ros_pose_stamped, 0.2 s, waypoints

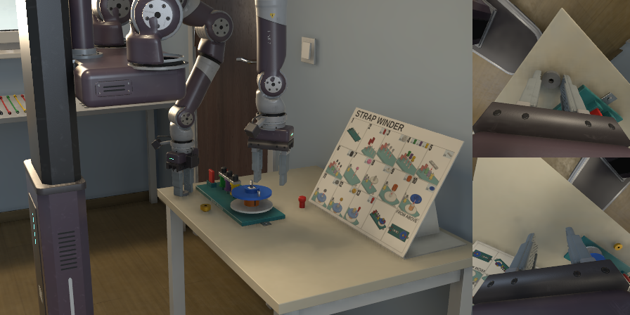R 299 -256 170, -1 1 -100, -71 71 1, 51. L 249 202 3, -1 0 -100, 87 50 -1, 36. Base. Camera -356 -1497 629, 40 87 -28, 91 -42 0
right_pose: {position: {x: 0.2992, y: -0.2557, z: 0.1698}, orientation: {x: 0.383, y: -0.924, z: -0.004, w: 0.001}}
right_gripper: {position: 0.0510}
left_pose: {position: {x: 0.2494, y: 0.2020, z: 0.0026}, orientation: {x: -0.501, y: -0.866, z: 0.003, w: 0.003}}
left_gripper: {position: 0.0361}
base: {forward: 0.0000, left: 0.0000, turn_left: 0.000}

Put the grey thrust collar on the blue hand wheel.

right_pose: {position: {x: 0.2991, y: -0.2557, z: 0.1697}, orientation: {x: 0.382, y: -0.924, z: -0.003, w: 0.001}}
left_pose: {position: {x: 0.2491, y: 0.2022, z: 0.0011}, orientation: {x: -0.501, y: -0.866, z: 0.003, w: 0.004}}
left_gripper: {position: 0.0000}
